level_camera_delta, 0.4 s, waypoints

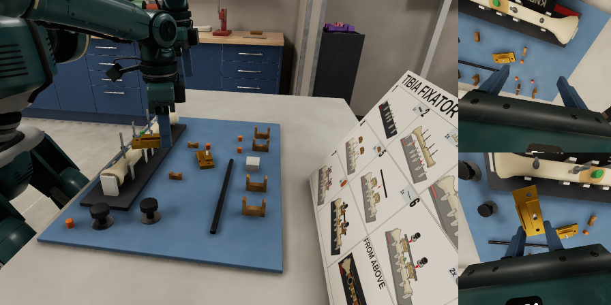R -127 263 553, 1 100 0, -19 0 98, 35. L -110 187 759, 9 100 1, 7 -1 100, 91. Base. Camera 1225, 1 47 88, 100 -2 0

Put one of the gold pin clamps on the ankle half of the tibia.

R463459529500437500487 L542514540500508510506
